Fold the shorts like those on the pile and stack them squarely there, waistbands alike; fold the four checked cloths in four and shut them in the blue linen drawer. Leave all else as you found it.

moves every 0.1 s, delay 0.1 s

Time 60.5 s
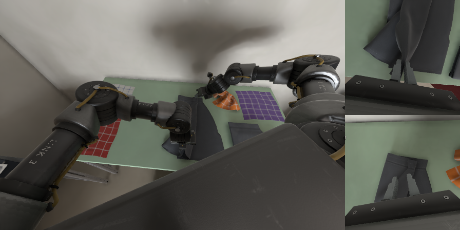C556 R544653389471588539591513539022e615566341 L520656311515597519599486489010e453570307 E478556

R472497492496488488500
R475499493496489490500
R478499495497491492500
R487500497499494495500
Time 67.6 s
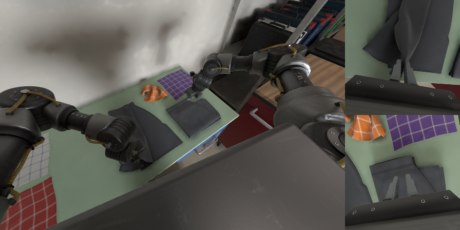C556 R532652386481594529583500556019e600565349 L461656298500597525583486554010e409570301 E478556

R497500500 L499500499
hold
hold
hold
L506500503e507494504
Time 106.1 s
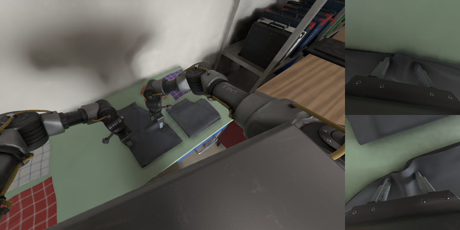C556 R480681356499600500557500418067e532582348 L435681325500600501443499582066e394582291 E478556

hold
hold
L498505500
R501506501501500499495 L498506500500500500495
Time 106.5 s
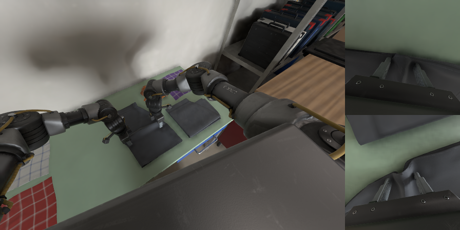C556 R480681356499600500557500418062e532582348 L435681325500600500443499582061e395582291 E478556

hold
L499505500
R501505501 L499505500499500500500
R501505501500500500496 L499505500499500500496
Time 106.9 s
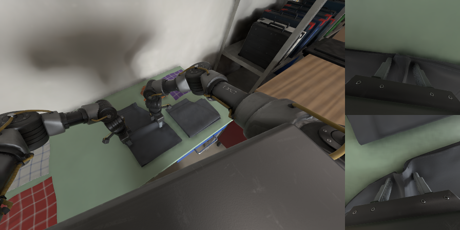C556 R480681356500600501557501418057e532582348 L435681325500600501443499582057e395582291 E478556

R501506501
hold
hold
R501505501500500500495 L498506500500500500495
hold
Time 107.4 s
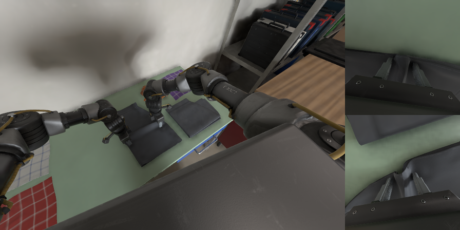C556 R480681356499600500557501418054e532582348 L435681325500600501443499582054e395582291 E478556

L499505499
R501506501
R501506501500500499495 L498506499499500500495
hold
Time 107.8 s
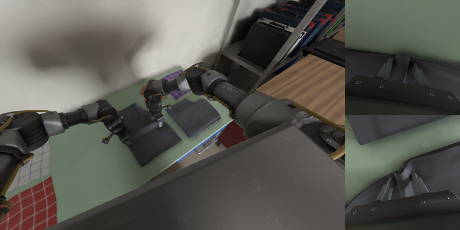C556 R480681356499600500557501418050e532582348 L435681325500600501443499582049e394582291 E478556

R501505501
L499505500
R501505501500500500495 L499505500499500500495
R501506501
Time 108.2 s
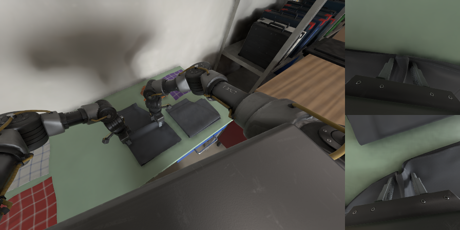C556 R480681356500600500557500418046e532582348 L435681325500600501443499582045e394582291 E478556

L499506499
hold
R501505501500500500495 L498505499499500500495
hold
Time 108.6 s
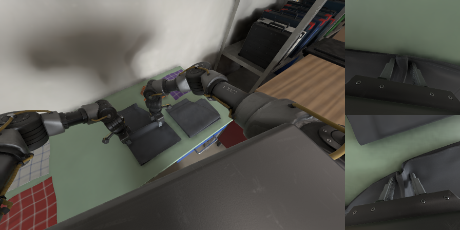C556 R480681356499600500557501418038e532582348 L435681325500600501443499582037e394582291 E478556

hold
R501506501
R501506501500500499495 L499506499500500501495
hold
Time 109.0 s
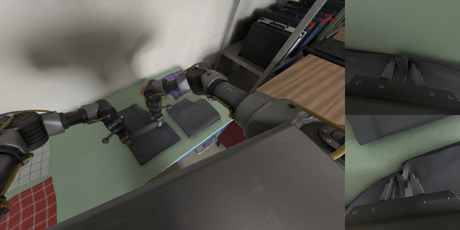C556 R480681356499600500557501418034e532582348 L435681325500600501443500582033e394582291 E478556

R501505501
hold
R501506501500500500495 L499505499499500500495
hold
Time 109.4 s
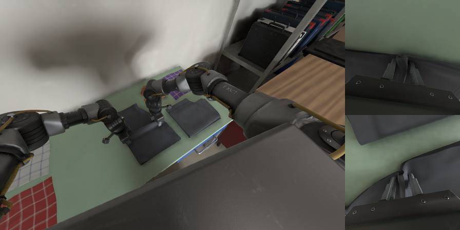C556 R480681356499600500557500418030e532582348 L435681325499600501443499582030e394582291 E478556

R502505501
hold
R502506501500500499495 L498506499499500500495
hold
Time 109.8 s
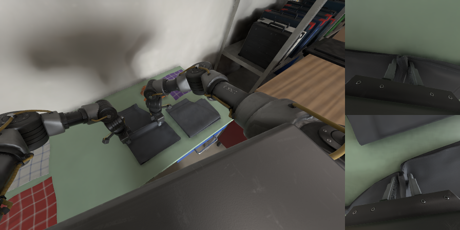C556 R480681356499600500557501418027e532582348 L435681325499600501443499582027e394582291 E478556

L498505499
R501505501
R501505501500500500494 L498506499499500500493
R502506501
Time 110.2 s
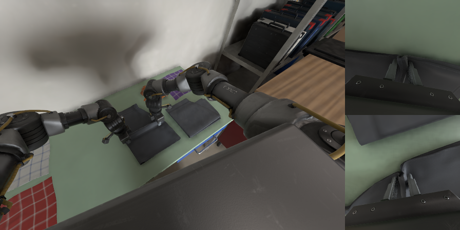C556 R480681356499600500557501418023e532582348 L435681325500600501443499582023e394582291 E478556

R502506500 L499506499
hold
R502506501500500499495 L499506499499500500494
L499505499
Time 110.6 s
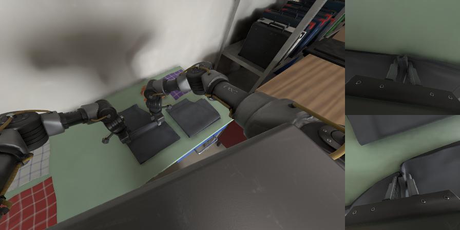C556 R480681356499600501557501418019e533582349 L435681325500600501443499582019e394582291 E478556

hold
hold
R502505501500501499493 L498506499499501500493
hold
R502506501
